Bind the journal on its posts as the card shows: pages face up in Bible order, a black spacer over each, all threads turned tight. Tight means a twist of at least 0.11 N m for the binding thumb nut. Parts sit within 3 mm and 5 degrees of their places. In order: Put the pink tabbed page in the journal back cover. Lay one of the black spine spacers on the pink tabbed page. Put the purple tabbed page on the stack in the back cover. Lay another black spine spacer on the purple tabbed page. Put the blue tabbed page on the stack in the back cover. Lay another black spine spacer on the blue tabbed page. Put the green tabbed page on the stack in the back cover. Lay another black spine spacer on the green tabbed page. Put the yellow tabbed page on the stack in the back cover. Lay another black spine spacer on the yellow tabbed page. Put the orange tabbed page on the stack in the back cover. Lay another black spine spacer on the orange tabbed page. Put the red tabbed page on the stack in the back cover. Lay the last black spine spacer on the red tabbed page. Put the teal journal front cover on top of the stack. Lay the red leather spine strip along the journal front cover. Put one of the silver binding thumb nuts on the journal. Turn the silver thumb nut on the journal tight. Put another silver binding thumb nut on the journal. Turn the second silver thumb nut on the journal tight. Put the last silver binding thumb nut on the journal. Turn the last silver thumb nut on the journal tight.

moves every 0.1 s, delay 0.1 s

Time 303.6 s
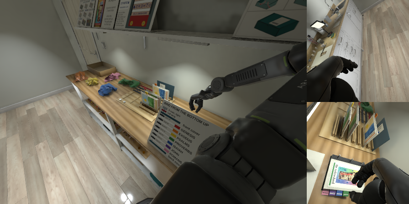C538 R564608367505599487454514588014t515532624i524561625m506561626r490540566l479539560e593506300 L381569217500600500596500471096t515512623i521394624m504394625r487393622l472396602e394554140 E457539

B490497505
hold
hold
hold
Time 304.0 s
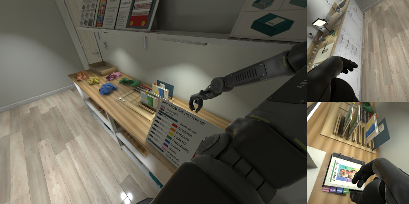C538 R564608367505599487454514588014t515532624i524561625m506561626r490540566l479539560e594506300 L381569217500600500596500471096t515512623i521394624m504394625r487393622l472396602e395554139 E457539

hold
hold
hold
hold
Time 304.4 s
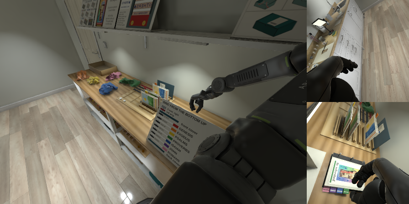C538 R565608366505599487454514588014t515532624i524561625m506561626r490540566l479539560e595506298 L381569216500600500596500471096t515512623i521394624m504394625r487393622l472396602e396554138 E457539

hold
hold
Re505504497
Re510509494
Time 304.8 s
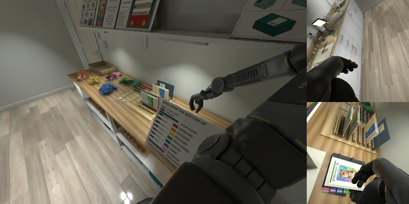C538 R565608366505599487454514588014t515532624i524561625m506561626r490540566l479539560e596506298 L381570216500600500596500471096t515512623i521394624m504394625r487393622l472396602e396554138 E457539

Re513512492
Re514514492 L500499500
Re515516492
Re516519492
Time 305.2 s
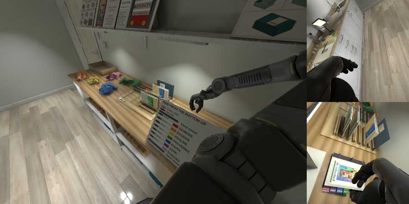C538 R565608366505599487454514588014t515532624i524561625m506561626r490540566l479539560e600510296 L381569216500600500596500471096t515512623i521394624m504394625r487393622l472396602e396554138 E457539

Re517521491
Re516523492
Re516524491
Re515525491
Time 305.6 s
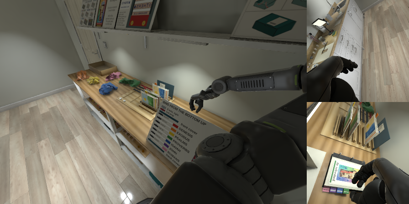C538 R565608367505599487454514588014t515532624i524561625m506561626r490540566l479539560e606519293 L381569216500600500596500471096t515512623i521394624m504394625r487393622l472396602e396554138 E457539

Re514526492
Re513528493
Re512528493
Re511529493
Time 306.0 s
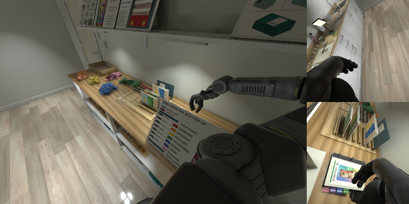C538 R565608367505599487454514588014t515532624i524561625m506561626r490540566l479539560e612529290 L381569216500600500596500471096t515512623i521394624m504394625r487393622l472396602e396554138 E457539

Re509529494
Re508530495
Re506530497
Re505530497
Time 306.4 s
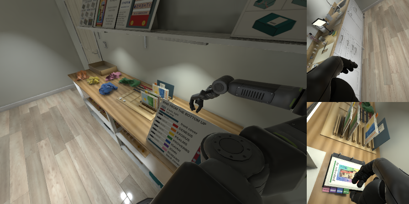C538 R565608367505599487454513588014t515532624i524561625m506561626r490540566l479539560e615541288 L381569216500600500596500471096t515512623i521394624m504394625r487393622l472396602e396554138 E457539

Re504531497
Re503530497
R497498502e501525501
R491498506500501499500e498514509
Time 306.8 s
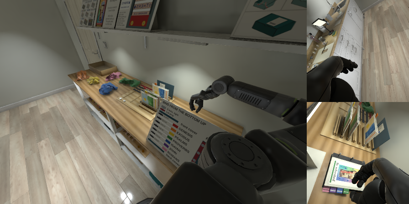C538 R565609367505599487454513588014t515532624i524561625m506561626r490540566l479539560e617554288 L381569216500600500596500471096t515512623i521394624m504394625r487393622l472396602e396554138 E457539

R483496512500505499500
R472495519501510498500
R464494525502514497500
R458495528503517496500
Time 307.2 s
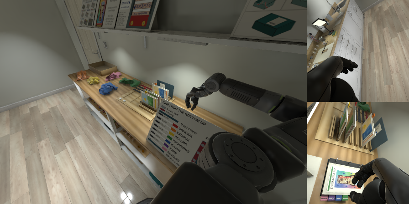C538 R557607372505599487463514592014t515532624i524561625m506561626r490540566l479539560e615556295 L381569216500600500596500471096t515512623i521394624m504394625r487393622l472396602e396554138 E457539

R457495530503519496500
R457495530503520496500
R457494530502520497500
R456494531502520496500
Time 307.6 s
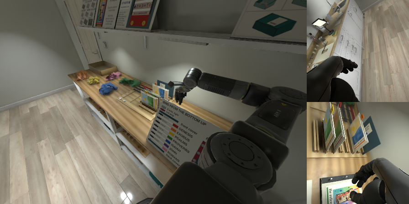C538 R540605384507599489489512599014t515532624i524561625m506561626r490540566l479539560e605555316 L381569216500600500596500471096t515512623i521394624m504394625r487393622l472396602e396554138 E457539

R455494531503520496500
R454494531503520496500
R455493532503520496500e442501543
R456493531503520496500e439497537
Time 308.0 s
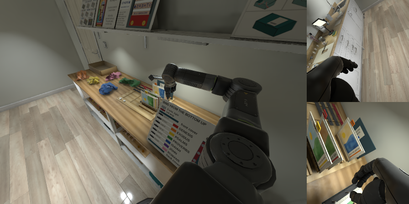C538 R523603396509599490517509598014t515532624i524561625m506561626r490540566l479539560e586557336 L382569216500600500596500471096t515512623i521394624m504394625r487393622l472396602e397554137 E457539

R457492531503519496500e436494531
R457493530503519496500e432495526
R457493530503519496500e428495520
R459494529503519496500
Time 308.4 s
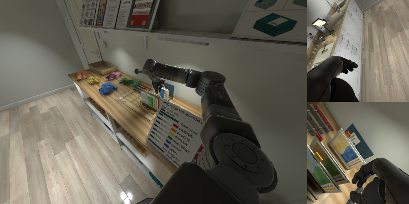C538 R506600409512599490544504590014t515532624i524561625m506561626r490540566l479539560e561555349 L382569216500600500596500471096t515512623i521394624m504394625r487393622l472396602e397554137 E457539

R464499525502517496500
R473511519502513497500
R484519512502508498500
R494518506501504500500
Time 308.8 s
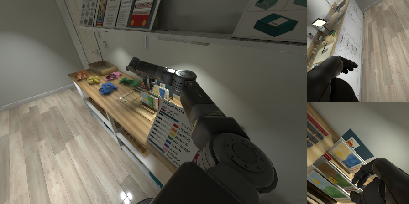C539 R493602418514598489562500578014t515532624i524561625m506561626r490540566l479539560e534555352 L382570216500600500596500471096t515512623i521394624m504394625r487393622l472396602e397554137 E457539

R499511502
R502505500
L501499499
hold
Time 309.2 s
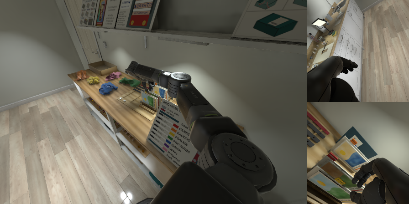C539 R492606419514598489564499577014t515532624i524561625m506561626r490540566l479539560e529557352 L382569216500600500596500471096t515512623i521394624m504394625r487393622l472396602e397554137 E457539

hold
hold
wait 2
R502499499
hold
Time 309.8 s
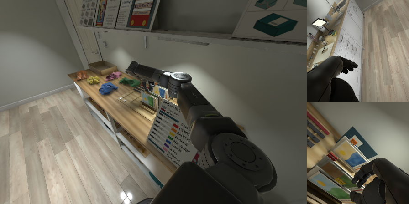C539 R492606419514598489564499577014t515532624i524561625m506561626r490540566l479539560e529557352 L382570216500600500596500471096t515512623i521394624m504394625r487393622l472396602e397554137 E457539

hold
R501499500
hold
R501500500
R500506500
R500513500501500499500
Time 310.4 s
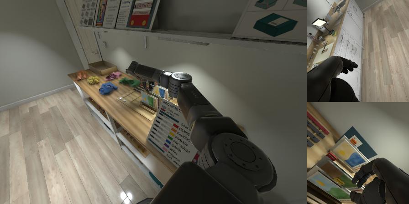C538 R492606419514598489564499577014t515532624i524561625m506561626r490540566l479539560e530558352 L382570216500600500596500471096t515512623i521394624m504394625r487393622l472396602e397554137 E457539

R500520500
R500524500
R500522500
R500516499
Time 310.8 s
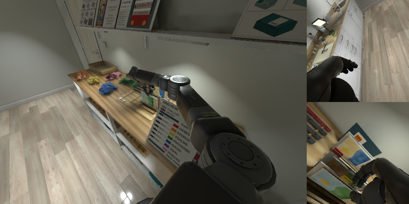C538 R492615419515598490564498577014t515532624i524561625m506561626r490540566l479539560e529561352 L382570216500600500596500471096t515512623i521394624m504394625r487393622l472396602e397554137 E457539

R501508499
hold
hold
Rt500502500i500498500m500497500
Rt500505500i500495500m500494500
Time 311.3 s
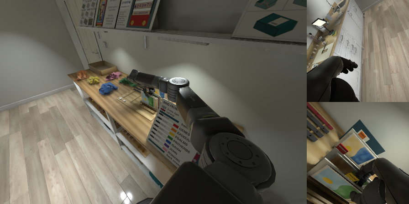C538 R492618419515598490564498577014t515532624i524561625m506561626r490540566l479539560e528563352 L382570216500600500596500471096t515512623i521394624m504394625r487393622l472396602e397554137 E457539

hold
Rt500505500i500495500m500494500
Rt500504500i500495500m500499499
Rt500504500i500495500
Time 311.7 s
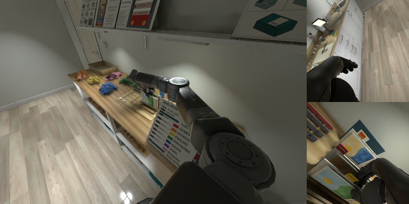C539 R492618419515598490564498577005t515537624i524557626m506556626r490540566l479539560e528563352 L382570216500600500596500471096t515512623i521394624m504394625r487393622l472396602e397554137 E457539

Rt500503499i500498499m500496498
Rt501510496i499495497m500492497r500500498l500500498
Rt502517493i498492496m499489496r500500497l501500497
Rt502519492i497490496m499489495
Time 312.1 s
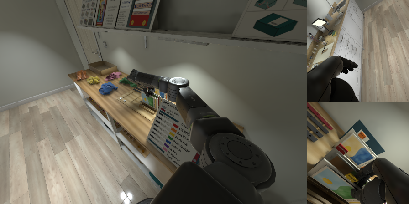C539 R492618419515598490564498577002t515538624i524555626m507555625r490540566l479539560e528563352 L382570216500600500596500471096t515512623i521394624m504394625r487393622l472396602e397554137 E457539

Rr500500497l501501497
Rr500500497
Rl501500498
Rr500500497l500500498
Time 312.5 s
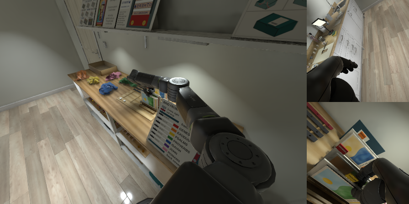C539 R492618419515598490564498577000t515539624i523554625m507554625r490540561l479540555e528563352 L382570216500600500596500471096t515512623i521394624m504394625r487393622l472396602e397554137 E457539

hold
Rr500501497l500500498
hold
Rr500501498l500501498
R500498499
hold
Rr499501499l500501499
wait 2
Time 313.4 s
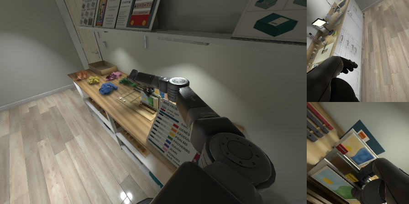C539 R492618419515598490564498577000t515539624i523554625m507554625r490542557l478541551e528563352 L382569216500600500596500471096t515512623i521394624m504394625r487393622l472396602e397554137 E457539

R500492498500501501500
R501483497500501502500e505490502
R504470493501503506500e517485503
R509463488501506510500e528484503
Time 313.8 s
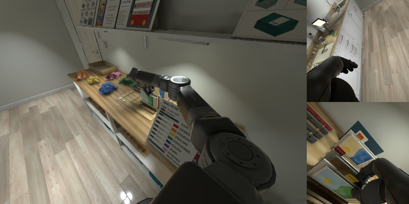C539 R492614418513599490564499577000t515539624i523554625m507554625r490542556l478542551e529562352 L382569216500600500596500471096t515512623i521394624m504394625r487393622l472396602e397554137 E457539

R512467484501508514500e539489500
R515476482501509517500e543495499
R515484481501509518500e545499496
R515490482501510518500e545501493
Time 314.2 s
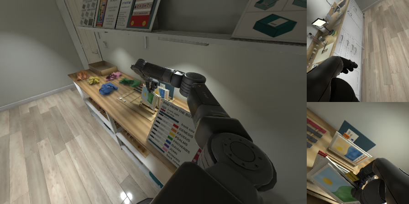C538 R496603412492599492571511569000t516539624i523554625m507553625r490542556l478542551e544558352 L382570216500600500596500471096t515512623i521394624m504394625r487393622l472396602e397554137 E457539

R516492482501510518500
R516492482501510518500
R518492481501510518500
R519493482502510518500
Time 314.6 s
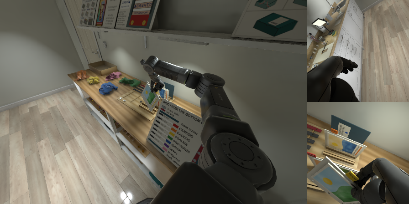C539 R502599404464593499575530558000t516539624i523554625m507553625r490542556l478542551e565558348 L382569216500600500596500471096t515512623i521394624m504394625r487393622l472396602e397554137 E457539

R521493483502510518500
R523494483501510518500t501519492i499491496m499491496r500501499
R524494484501510518500
R526494485501511517500
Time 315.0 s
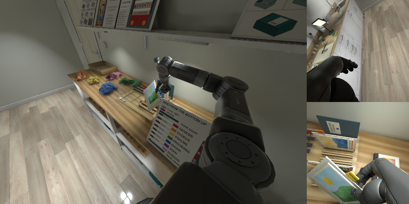C538 R509597399445583507574545550000t516539624i523554625m506554625r490542556l478542551e579558341 L381569216500600500596500471096t515512623i521394624m504394625r487393622l472396602e397554137 E457539

R528494486501511517500
R531494487501511517500
R534495488500511517500
R536495489500512516500
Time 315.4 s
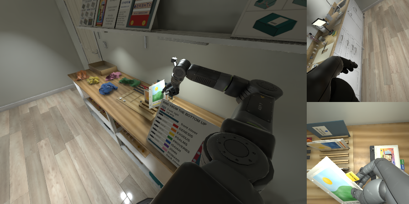C538 R520594394429568518568561540000t516539624i524555625m506554626r490543556l478542551e595555328 L381569216500600500596500471096t515512623i521394624m504394625r487393622l472396602e397554137 E457539

R539496491500513516500e532494456
R542497492500513515500
R545498492499513515500
R546501491498513515500
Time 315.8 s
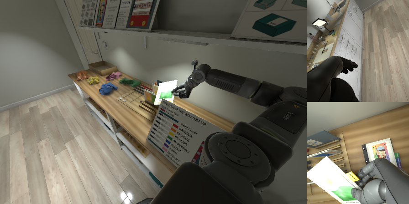C538 R538592390420549534558577527000t516539624i524555625m506554626r490543556l478542551e611552306 L381569216500600500596500471096t515512623i521394624m504394625r487393622l472396602e396554137 E457539

R547504490497514515500
R547508488495514514500
R546515484492513512500e511508461
R543523480490512511500
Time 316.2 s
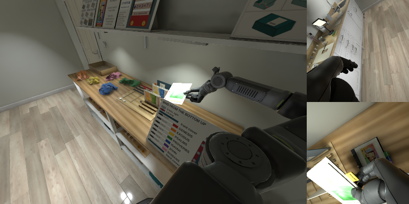C538 R555594386419536546547587513000t516539624i524555625m506554626r490543556l478542551e616552293 L381570216500600500596500471096t515512623i521394624m504394625r487393622l472396602e396554138 E457539

R538531476487510509500
R532537474485509507500
R525541473483507505500
R517543475483505504500
